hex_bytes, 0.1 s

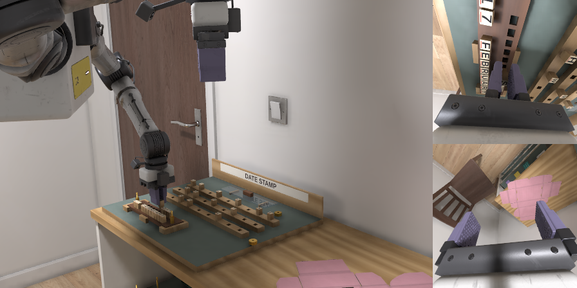R -12 112 875, 0 100 0, -5 0 100, 94. L -200 595 1583, 0 100 0, 80 0 59, 13. Base. Camera 1513, -1 26 97, 100 4 0

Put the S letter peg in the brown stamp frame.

8008008008008008000008007FB829800800800FFF800800800
